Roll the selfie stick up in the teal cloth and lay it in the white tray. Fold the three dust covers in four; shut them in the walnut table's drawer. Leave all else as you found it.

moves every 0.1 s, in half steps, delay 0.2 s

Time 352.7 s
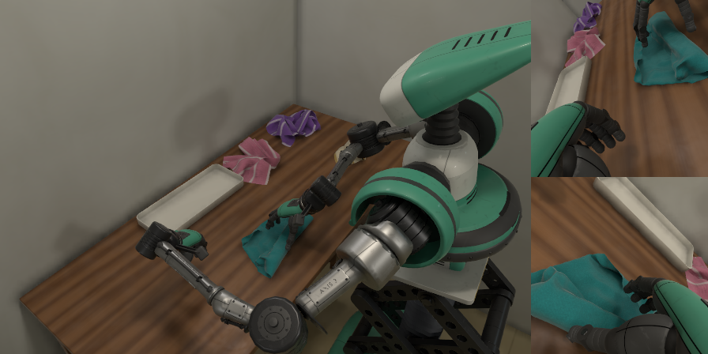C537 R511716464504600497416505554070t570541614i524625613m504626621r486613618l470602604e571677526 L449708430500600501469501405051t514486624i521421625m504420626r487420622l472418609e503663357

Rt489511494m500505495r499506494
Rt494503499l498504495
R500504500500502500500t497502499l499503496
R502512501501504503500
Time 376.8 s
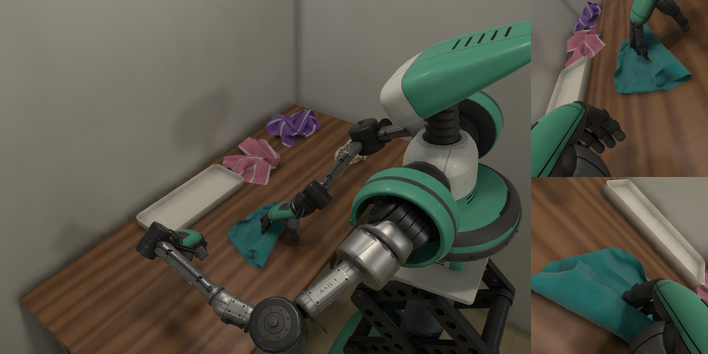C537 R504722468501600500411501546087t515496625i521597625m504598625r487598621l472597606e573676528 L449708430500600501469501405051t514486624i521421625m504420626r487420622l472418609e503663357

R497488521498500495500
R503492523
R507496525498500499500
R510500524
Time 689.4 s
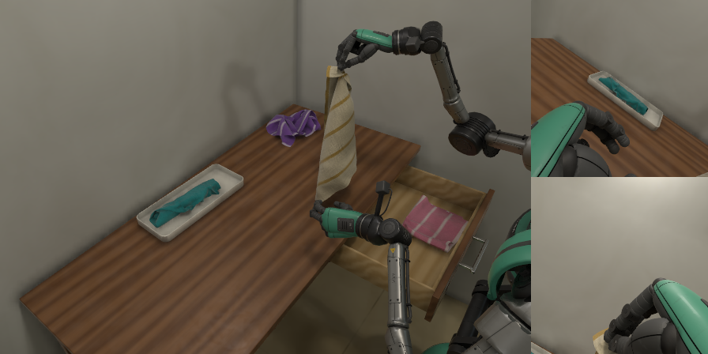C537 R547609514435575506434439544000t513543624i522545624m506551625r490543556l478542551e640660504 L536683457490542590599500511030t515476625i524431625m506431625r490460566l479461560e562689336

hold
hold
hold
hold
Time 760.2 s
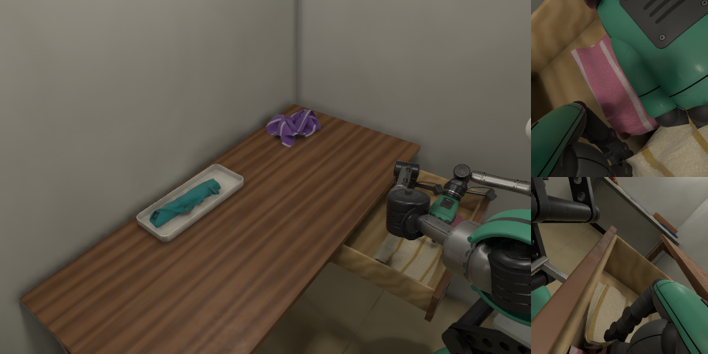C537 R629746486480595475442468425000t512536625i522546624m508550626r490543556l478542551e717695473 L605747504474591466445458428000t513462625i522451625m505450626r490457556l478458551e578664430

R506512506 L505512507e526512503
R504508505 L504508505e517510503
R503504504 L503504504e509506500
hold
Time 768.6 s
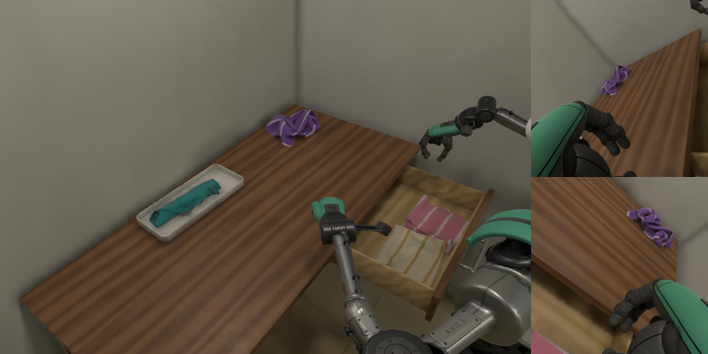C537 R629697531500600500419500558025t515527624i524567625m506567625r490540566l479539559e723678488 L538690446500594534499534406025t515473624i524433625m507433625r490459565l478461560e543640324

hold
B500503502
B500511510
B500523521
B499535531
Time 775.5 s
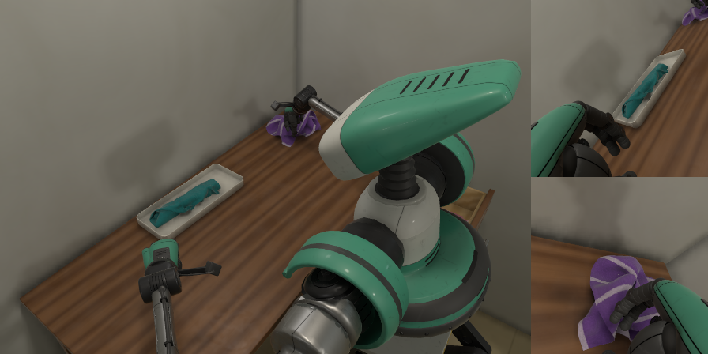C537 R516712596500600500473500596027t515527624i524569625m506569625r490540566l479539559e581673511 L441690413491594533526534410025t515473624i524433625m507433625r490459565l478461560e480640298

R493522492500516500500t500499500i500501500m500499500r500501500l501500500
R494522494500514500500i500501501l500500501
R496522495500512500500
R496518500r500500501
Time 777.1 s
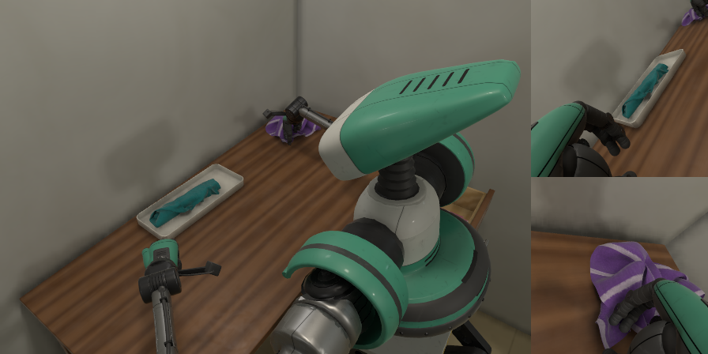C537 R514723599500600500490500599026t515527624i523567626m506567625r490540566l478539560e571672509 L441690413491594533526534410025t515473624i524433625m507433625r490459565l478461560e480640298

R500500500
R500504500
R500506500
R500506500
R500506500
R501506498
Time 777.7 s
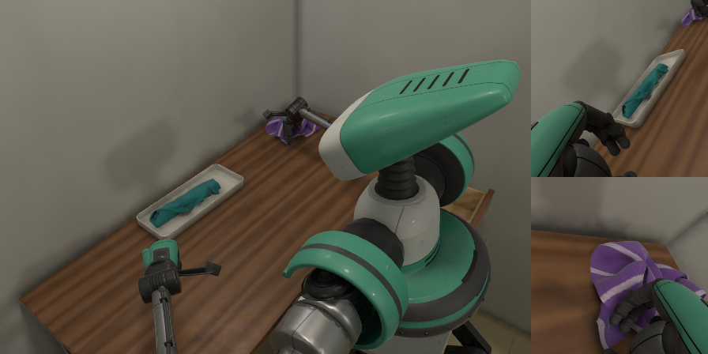C537 R514723599500600500490500599026t515527624i523567626m506567625r490540566l478539560e571672509 L441690413491594533526534410025t515473624i524433625m507433625r490459565l478461560e480640298

R501508498m500501501
hold
hold
hold
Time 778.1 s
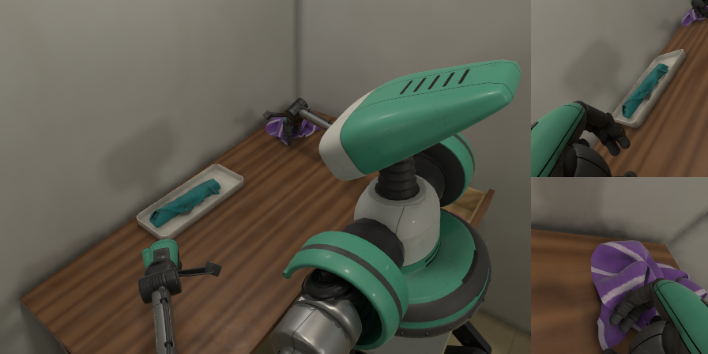C537 R514724599500600500490499599026t515527624i523567626m506567625r490540566l478539560e571672509 L441690413491594533526534410025t515473624i524433625m507433625r490459565l478461560e480640298

hold
R501510498
Ri501501500
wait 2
Rt500504500i500496500m500495500
hold
Ri500496500m500495500
Rt500503500i500495500m500495500
R501510498t500503500m500495500
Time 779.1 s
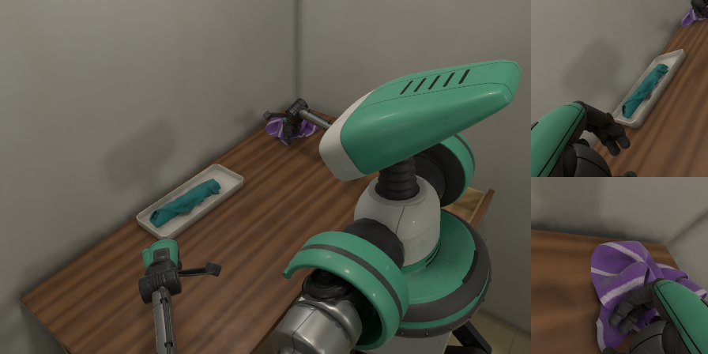C537 R514724599499600501490499599020t515529624i524564625m506564625r490540566l478539560e571673509 L441690413491594533526534410025t515473624i524433625m507433625r490459565l478461560e480640298

Ri500496500m500495500
Rt500503500i500496500m500495500
Rt500503500i500496500m500495500
Rt500503500i500496500m500495500
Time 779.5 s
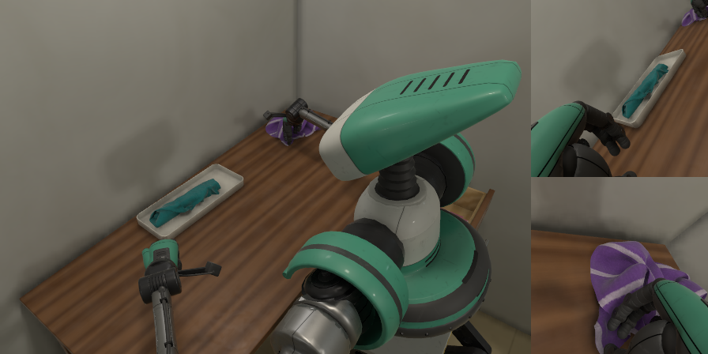C537 R514724600499600501490499599010t515533624i524559625m507557625r490540566l478539560e570672509 L441690413491594533526534410025t515473624i524433625m507433625r490459565l478461560e480640298

Rt500504500i500496500m500495500
Ri500496500m500495500
Rt500504500i500496500m500495500
R501512498t499504500i500496500m500496500
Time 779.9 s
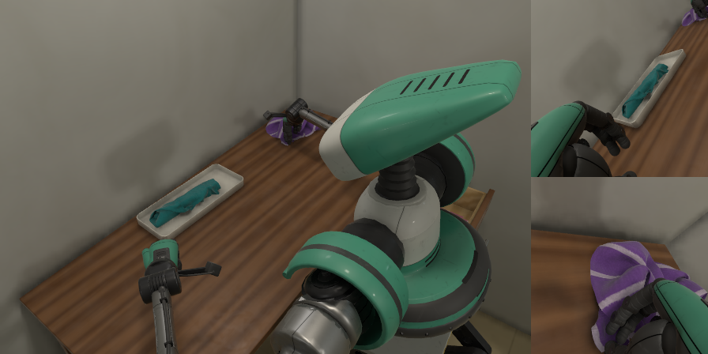C537 R514724600499600501490499599002t515536624i524554625m507552625r490540566l478539560e570672509 L441690413491594533526534410025t515473624i524433625m507433625r490459565l478461560e480640298

Rt499505500i500496500m500499500
Rt499502499i500496499
R501512498t500513496i498496498m499493497r500500499l501500499
R501510498t502523491i497491496m498488494r500500497l501500497
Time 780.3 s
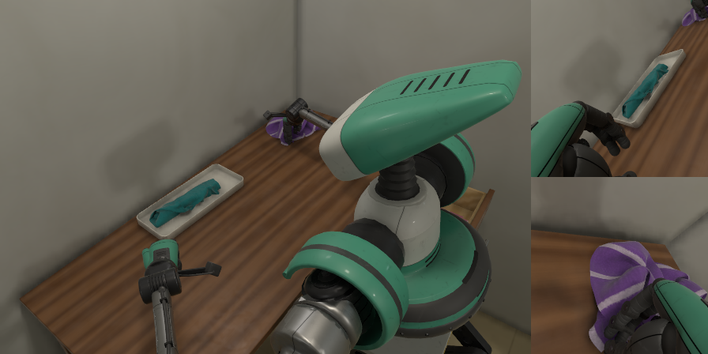C537 R514724600500600501490499599000t516537625i524550625m507549626r490540566l478539560e570672509 L441690413491594533526534410025t515473624i524433625m507433625r490459565l478461560e480640298

Rt503532486i496488494m497484491
Rr500500497l501500497
Ri497492496r500500497l501500497
R500508500t502526487m498490494r500500497
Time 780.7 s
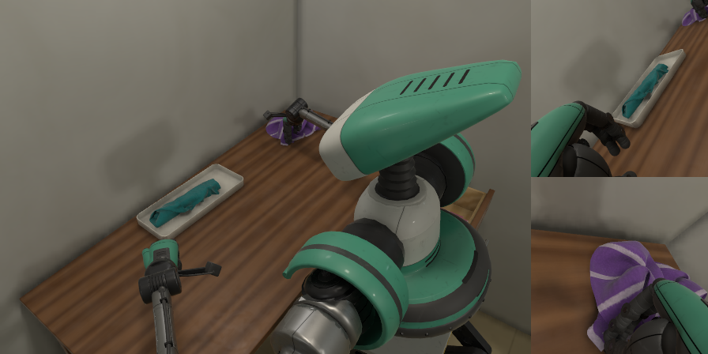C537 R514724599500600500490500599000t517538625i524544623m507547625r490540564l479539557e570672509 L441690413491594533526534410025t515473624i524433625m507433625r490459565l478461560e480640298

Rr500500497l500500498
R502510501r500500497l500500498
Rl500501498
R502510501r500501498l500501498
Rr499501498
R501510503l500501499
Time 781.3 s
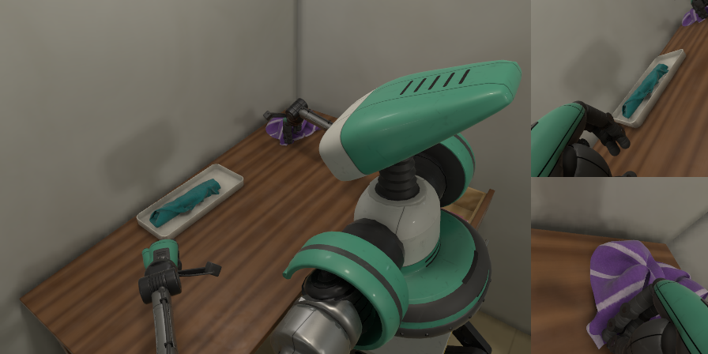C537 R514724599499600500490500599000t516543624i525545624m506543623r491540559l479540553e570672509 L441690413491594533526534410025t515473624i524433625m507433625r490459565l478461560e480640298

Rr499501499
Rl500501499
Rr500501499l500501499
Rr500501499
Rr500502499
R501510503
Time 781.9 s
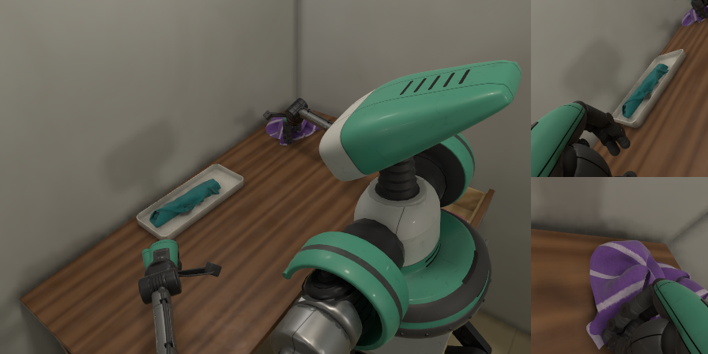C537 R514724600499600500490500599000t516543624i525545624m506543623r490542556l478542551e570672509 L441690413491594533526534410025t515473624i524433625m507433625r490459565l478461560e480640298

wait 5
R502512501
hold
hold
R502508501
R502504501
R500498500
R500492500
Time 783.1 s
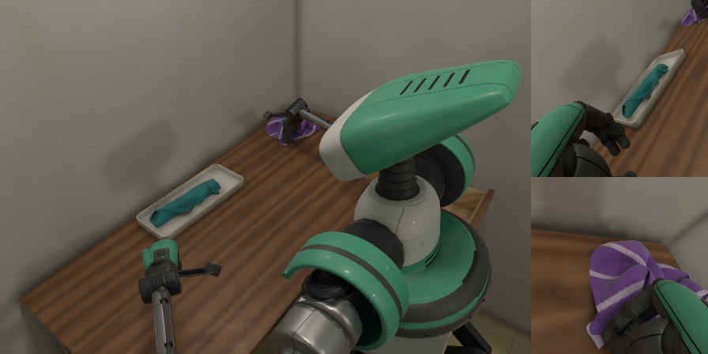C537 R514724600500600500490500599000t516543624i525545624m506543623r490543556l478542551e570672509 L441690413491594533526534410025t515473624i524433625m507433625r490459565l478461560e480640298

R500486500499502497500i495492496
R500482500
R500486500
R500488500i495490495
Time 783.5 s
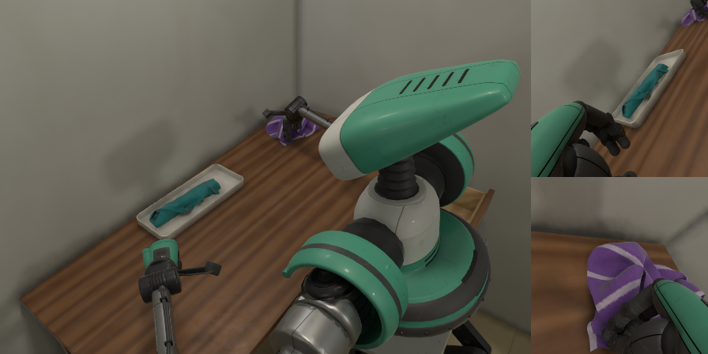C537 R514722600501600499491501600000t516544623i525546624m506543623r490543556l478542551e569671509 L441690413491594533525534410025t515473624i524433625m507433625r490459565l478461560e480640298

hold
R500496500
hold
hold
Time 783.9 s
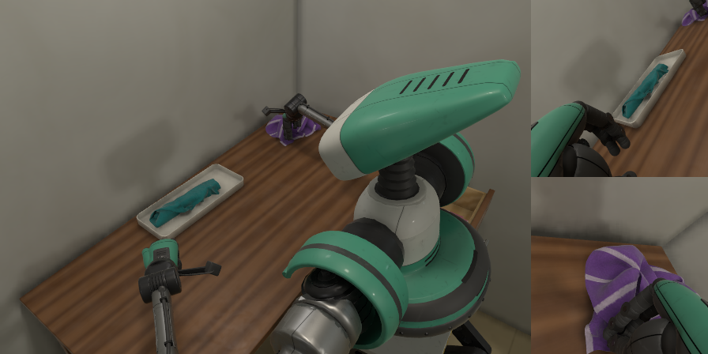C537 R514720600501600499490501600000t516544623i524547624m506543623r490543556l478542551e569671509 L441690413491594533526534410025t515473624i524433625m507433625r490459565l478461560e480640298

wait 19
R501500498t503523488i496490495m499491494
R501502494t501512494i498498498m500501498r500499502l500499501
R499502490t500492500i500513502m501519503r500498506l501499503
R497502489t499478501i501522502m501523502r500499506l501498505
R497502489t499478502i500519501m501524502r500499504
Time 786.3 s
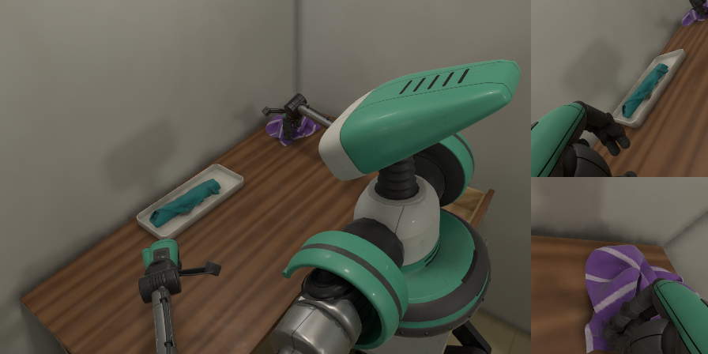C537 R514720599501600499490501600000t516544623i525548624m506544623r490543556l478542551e570671509 L441690413491594533526534410025t515473624i524433625m507433625r490459565l478461560e480640298

R498502487i499513499m500514500r500500502l500499503
R498504487r500500502
R498504487t500498500i499503500r500500502l500500502
R495502488r500500502
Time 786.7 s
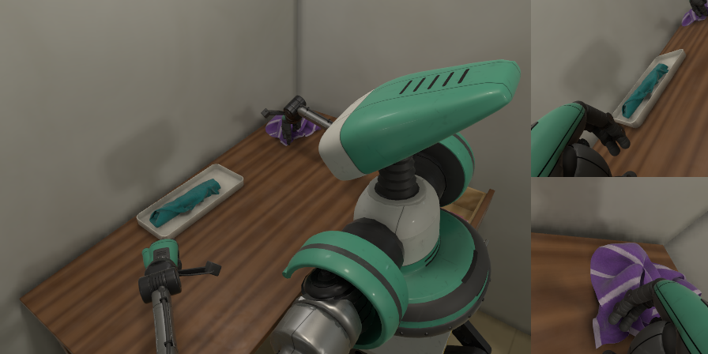C537 R513721597501600499491501600032t515523624i524569626m507570625r490541562l479539556e572673509 L441690413491594533526534410025t515473624i524433625m507433625r490459565l478461560e480640298

R497504489l500500502
R499504490r500499501
R499506493r500499501l501500502
R499508497
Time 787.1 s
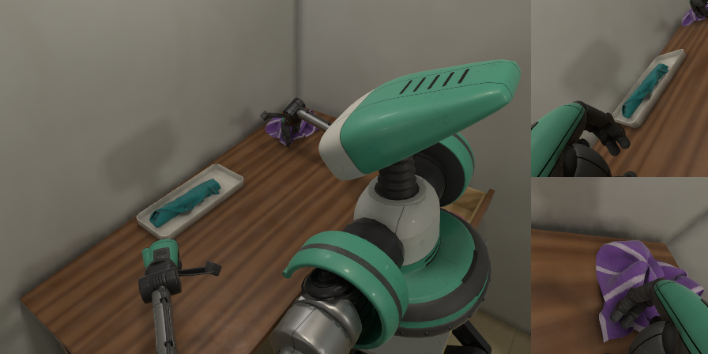C537 R512722594501600499491501600036t515522624i523572626m506572625r490541564l478539558e573675508 L441690413491594533526534410025t515473624i524433625m507433625r490459565l478461560e480640298

R498508499
R500506500r500500501
hold
hold
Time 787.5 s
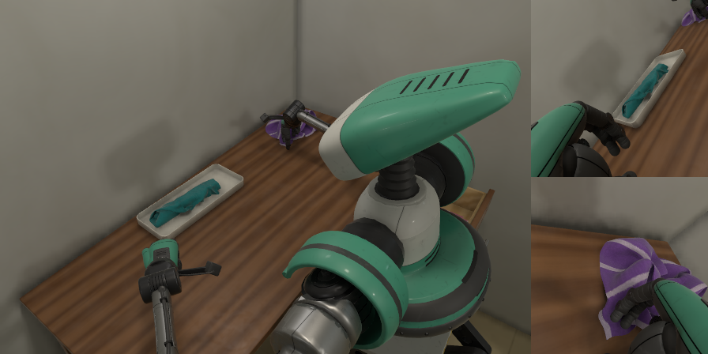C537 R512723593501600499490501600036t515522624i523572626m506572625r490541565l479539560e573676508 L441690413491594533526534410025t515473624i524433625m507433625r490459565l478461560e480640298

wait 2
Ri501500500
R500502500
R500504500
hold
Ri500501500
R501502498
hold
R500502496
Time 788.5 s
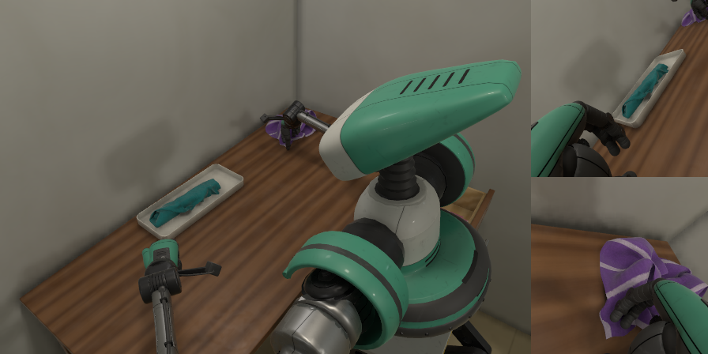C537 R512724593501600500491500600036t515522624i524572625m506572625r490541566l479539560e573676507 L441690413491594533526534410025t515473624i524433625m507433625r490459565l478461560e480640298

R501504489
R501502482
R503502479
R503502479i499499500
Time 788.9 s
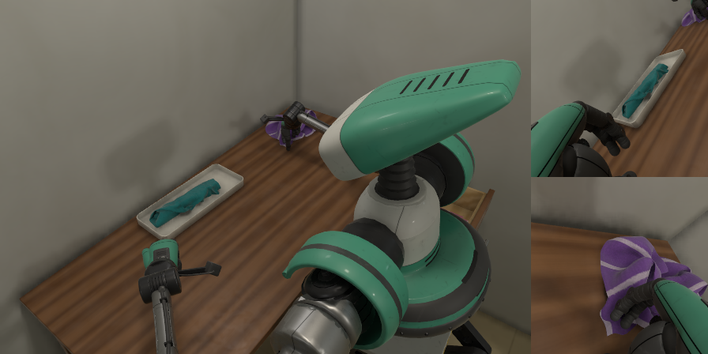C537 R512724592501600500491500600037t515522624i524573625m506572625r490541566l479539560e574677507 L441690413491594533526534410025t515473624i524433625m507433625r490459565l478461560e480640298

R502504480
R502502480i499498500
R503502479
R503504479i500498500
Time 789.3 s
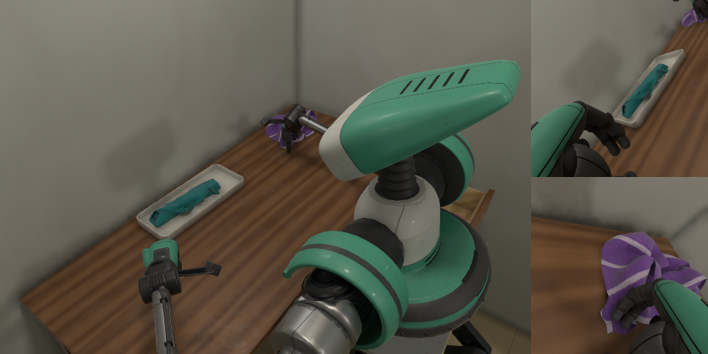C537 R513724587501600500490500600037t515522624i523573625m506572625r490541566l479539560e579680506 L441690413491594533526534410025t515473624i524433625m507433625r490459565l478461560e480640298

R502502480
R502502480
R502504480
R503504479
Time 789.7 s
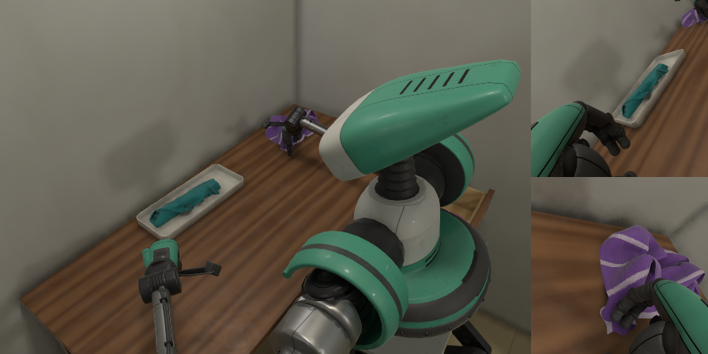C537 R513724583501600500491500600036t515522624i523572625m506572625r490541566l479539560e581681505 L441690413491594533526534410025t515473624i524433625m507433625r490459565l478461560e480640298

R503502479
R501502482i501498500
hold
hold
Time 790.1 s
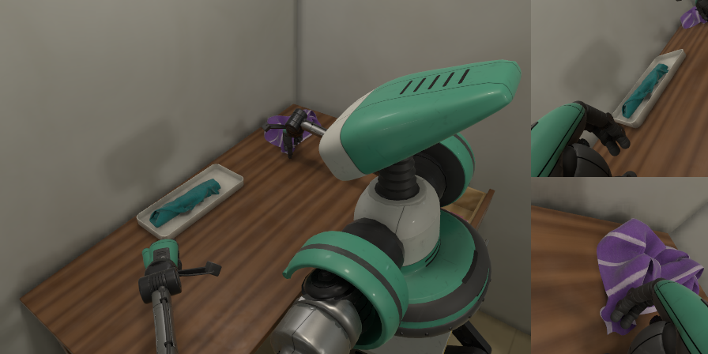C537 R513724579501600500490500600036t515522624i523572625m506572625r490541566l479539560e584683504 L441690413491594533526534410025t515473624i524433625m507433625r490459565l478461560e480640298

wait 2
R500500500500500500500t500505500i500494500m500495500
R500496500502500501500t500511500i499488500m500489500
R499492502503498502500t500511500i499488500m500488500
R498488503506498501500t500509500i500494500m500495500
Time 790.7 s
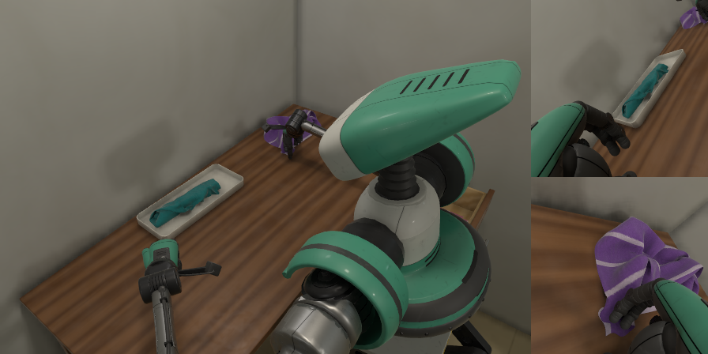C537 R513723579501600500491500600026t515526624i524566626m506568625r490541566l479539560e585684504 L441690413491594533526534410025t515473624i524433625m507433625r490459565l478461560e480640298

R500488504506500501500t500503500i500497500m500495500
R500490504506500501500t500499500m500499500
R498492508t500505498i499495498m500495498r500500499l500500499
R497496510502500501500t500502500i500499500m500499500r500499500l500499500
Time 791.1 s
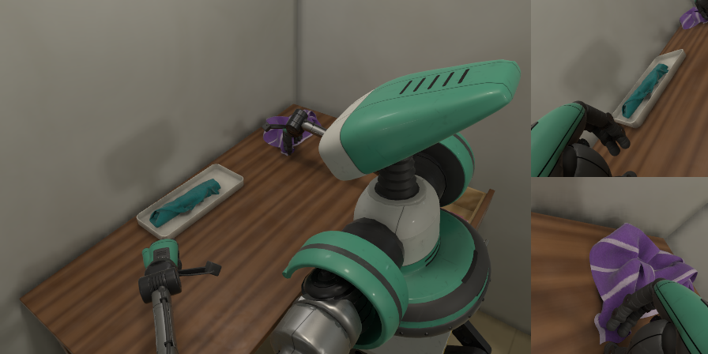C537 R513721579500600504490496599011t515534624i524559626m506560625r490541566l479539560e586684504 L441690413491594533526534410025t515473624i524433625m507433625r490459565l478461560e480640298

R495498509502500501500t500504499i500497499m500498499r500500499l500500499
R495500509t501509497i499496498m499496498r500500497l500500498
R497500510t500499500i500501500m500500501r500500501l500501500
R498500508r500500501l500500501
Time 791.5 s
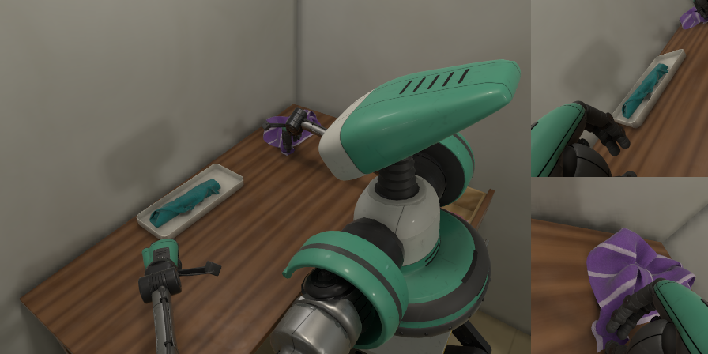C537 R512721581499600506490494599005t515537623i523556625m506558624r490540565l479539559e585683504 L441690413491594533526534410025t515473624i524433625m507433625r490459565l478461560e480640298

hold
Rt500498501m500501500
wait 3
R499500502504500500500
R497502501508500502500
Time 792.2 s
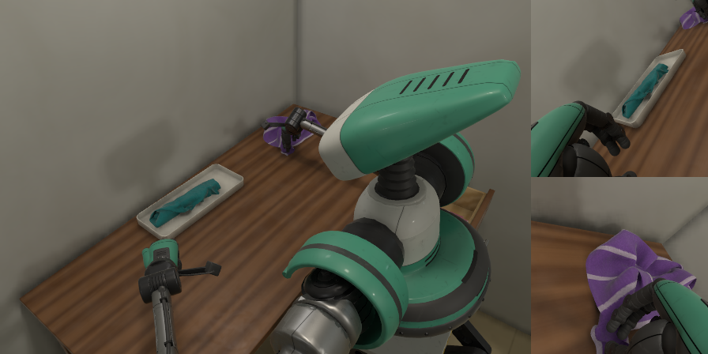C537 R512721583499600506490494599008t515535624i523558625m506558625r490540566l478539560e584683505 L441690413491594533526534410025t515473624i524433625m507433625r490459565l478461560e480640298

R497506501511500501500
R497506501513500501500
R495506502513500501500
R496506500511500501500
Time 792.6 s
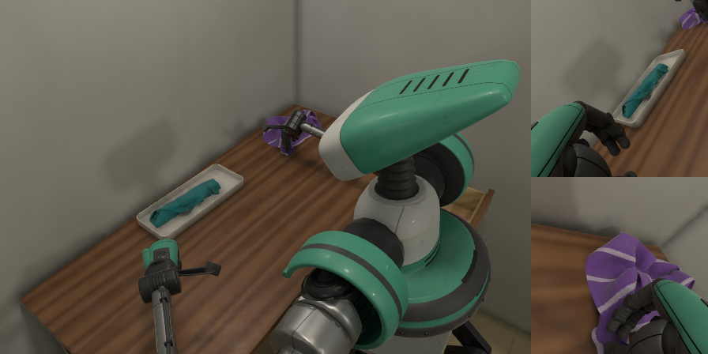C537 R512722583499599511490489599008t515536624i523558625m506558625r490540566l478539560e585684504 L441690413491594533526534410025t515473624i524433625m507433625r490459565l478461560e480640298

R497502501508500502500
R500500500
hold
hold
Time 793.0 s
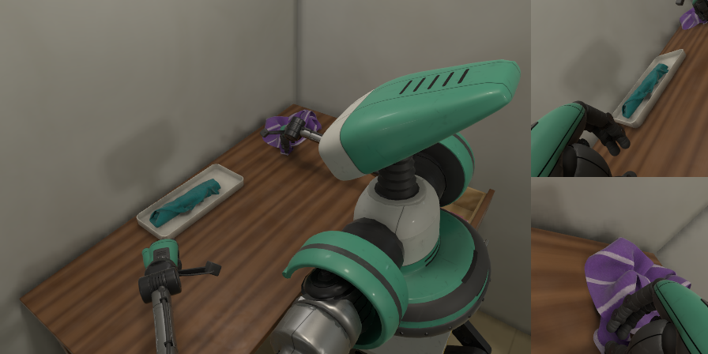C537 R511723584498598520490480598008t515536624i523558625m506558625r490540566l478539560e586685503 L441690413491594533526534410025t515473624i524433625m507433625r490459565l478461560e480640298

hold
R500500500
R500502500
R500504500
hold
R500502500
R499504502
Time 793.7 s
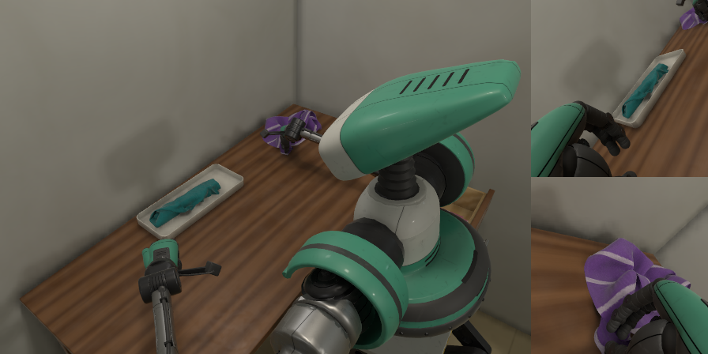C537 R511723584498598520490480597008t515536624i523558625m506558625r490540566l478539560e586685503 L441690413491594533526534410025t515473624i524433625m507433625r490459565l478461560e480640298

hold
hold
Rt500499501
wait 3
R502504501t500496500i500503500m500503500
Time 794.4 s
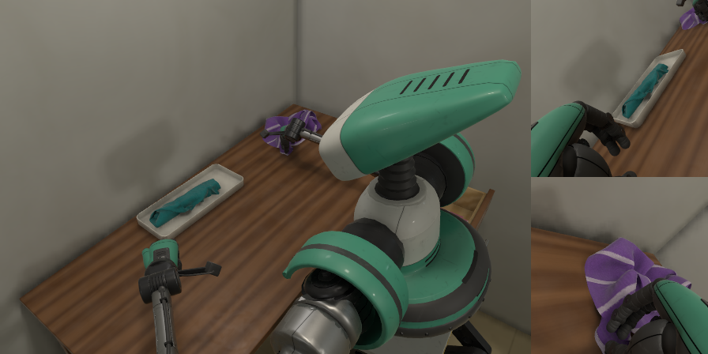C537 R511723584498598520490480597007t515536624i523558625m506558625r490540566l478539560e586685503 L441690413491594533526534410025t515473624i524433625m507433625r490459565l478461560e480640298

R501504503t500489500i500509500m500508500
R502502505t500482500i500513500m500512500
R499502506t500481500
R499502506t500483500
R499504506
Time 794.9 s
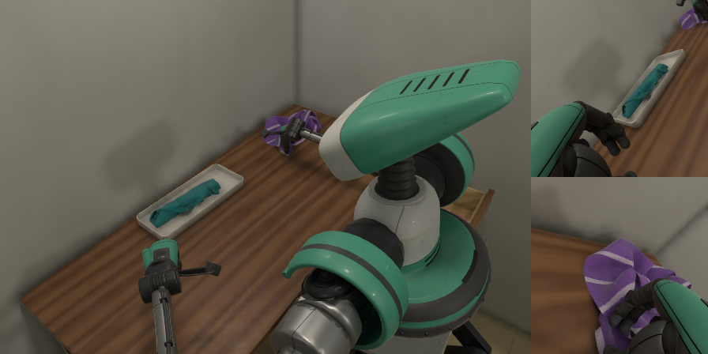C537 R511723585498598520490480597025t515528624i523568625m506567625r490540566l478539560e585685503 L441690413491594533526534410025t515473624i524433625m507433625r490459565l478461560e480640298

R499504506t500491500
R500504504t500497501m500499500
R500502504t501510500i500497500m500496499r500500499l500500499
Rt501521497i499492498m500492497r500500497l501500497
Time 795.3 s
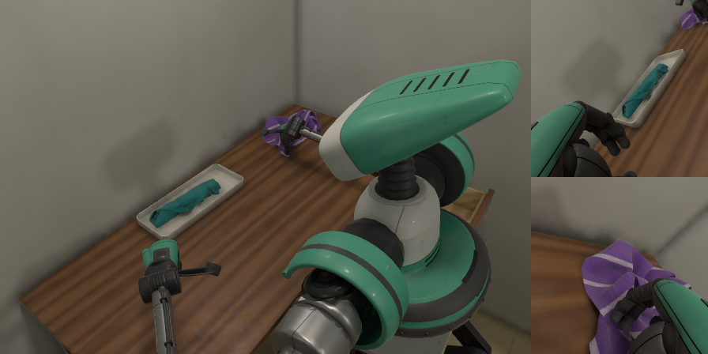C537 R510723586498598520490480598039t515517623i523571625m506570625r490540566l478539560e584684503 L441690413491594533526534410025t515473624i524433625m507433625r490459565l478461560e480640298

R499504502t502530493i499488497m499488496
Rt501520495i499491498m500492498r500500497l501501497
Rt500505499i500497500m500497500r500500497l501500498
Rt499494503l500500498
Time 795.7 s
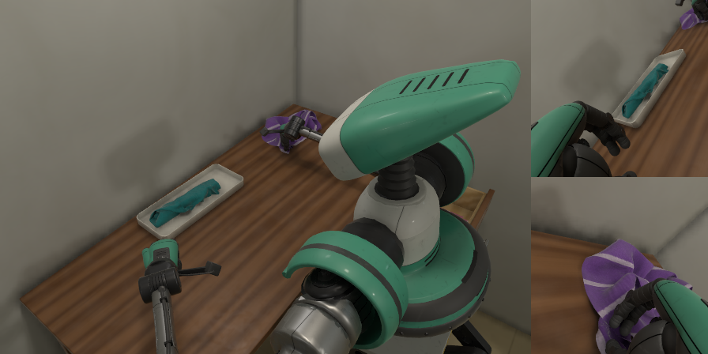C537 R510723587498598520490480598005t516541620i523561623m506560622r490540563l479539557e584684503 L441690413491594533526534410025t515473624i524433625m507433625r490459565l478461560e480640298

Rt499492504i501501502m500501502r500500497l500500498
Rt499493503i501501501l500500498
Rt500495502r500501498l500501498
Rt500497501m500499501l500501499
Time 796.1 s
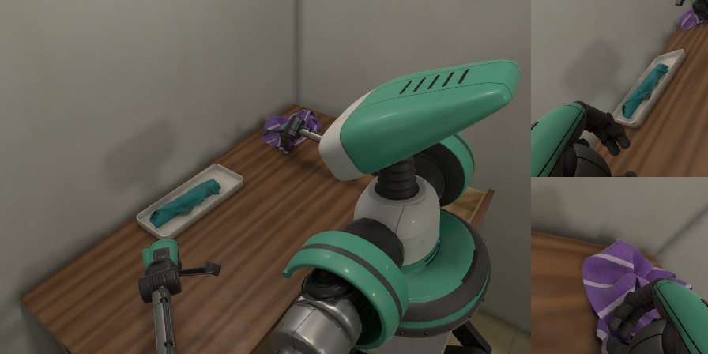C537 R510723587498598520490480598009t515537622i523561624m506560624r490540559l479540554e584684503 L441690413491594533526534410025t515473624i524433625m507433625r490459565l478461560e480640298

Rt500498501i500500501m500500501r500501501l500501501
Rt500498501r500501502l500500502
Rr500500503l500499503
Rl500500502
R502498501494500499500t500499500i500501500m500501500r500500502l500500502
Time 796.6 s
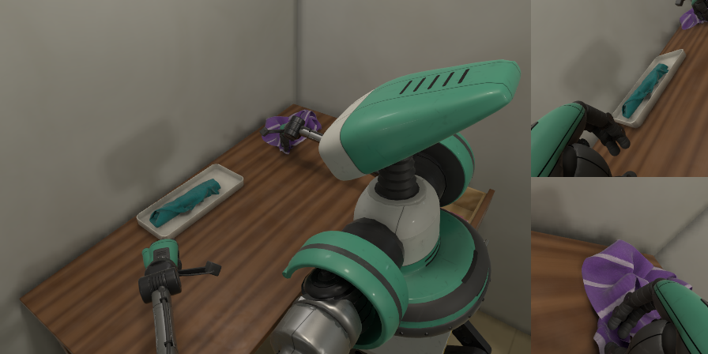C537 R510723587498598520490480598012t515533624i524561625m506560625r490541560l479541554e584684503 L441690413491594533526534410025t515473624i524433625m507433625r490459565l478461560e480640298

R502498501488500498500t500498500i500502500m500503500r500499503l501499503
R502498501483500497500m500503500r500499503
R500496500480500498500r500499503l500499503
R501496503482500499500t500499500
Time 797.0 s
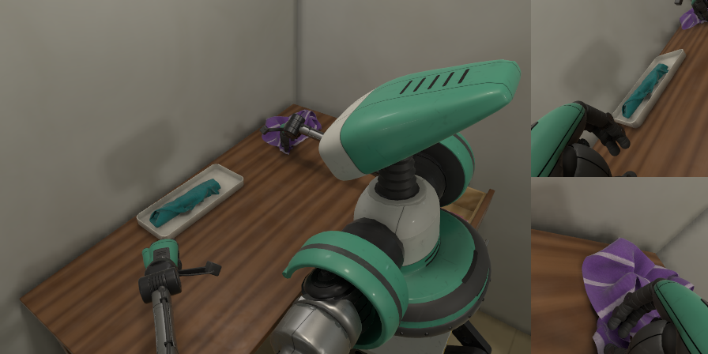C537 R511723587499599515490485598014t515532624i524562625m506561625r490541563l478540557e583683504 L441690413491594533526534410025t515473624i524433625m507433625r490459565l478461560e480640298

R501498503487500499500l500500501
R502498501492500498500
R500498500497500498500
hold
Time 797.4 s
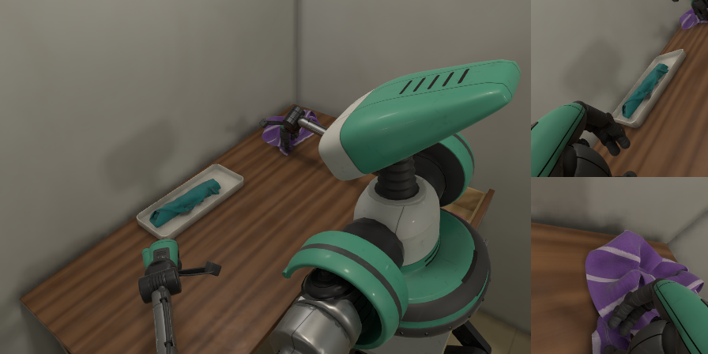C537 R511723587499600503490497599017t515531624i524563625m506563625r491540566l478539560e579681505 L441690413491594533526534410025t515473624i524433625m507433625r490459565l478461560e480640298

hold
R500498500
hold
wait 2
R500502500
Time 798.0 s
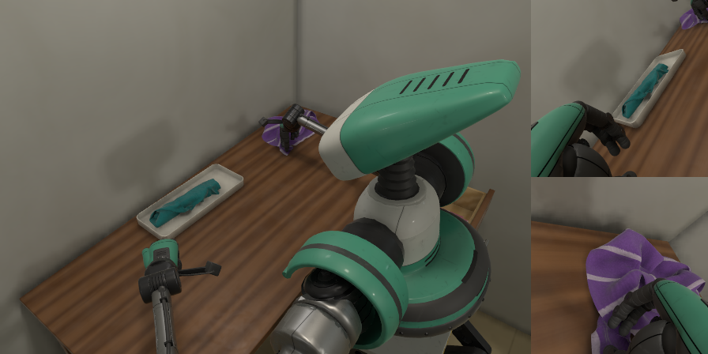C537 R511722587500600501490499599018t515530624i524563625m506563625r491540566l479539560e578680506 L441690413491594533526534410025t515473624i524433625m507433625r490459565l478461560e480640298

R500504500
R501506498
R501506498
R500506500
R500508500m500501500
